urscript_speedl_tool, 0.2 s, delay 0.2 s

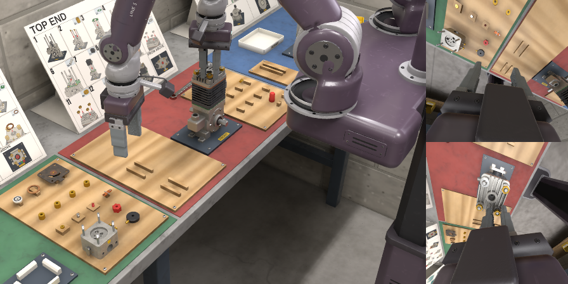R 5 707 1239, 0 100 0, 99 0 -13, 19. L -166 737 998, 0 100 0, 26 0 97, 68. Base. Camera 1771, 1 59 80, 100 -2 0

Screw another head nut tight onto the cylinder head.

speedl(in_tool([-0.003, 0.003, -0.001, 0.00, 0.00, -2.19]), a=5) # right
rq_move(203) # right
speedl(in_tool([0.000, 0.000, 0.000, 0.00, 0.00, 0.00]), a=5) # left
rq_move(71) # left
set_base([0.000, 0.000, 0.00])
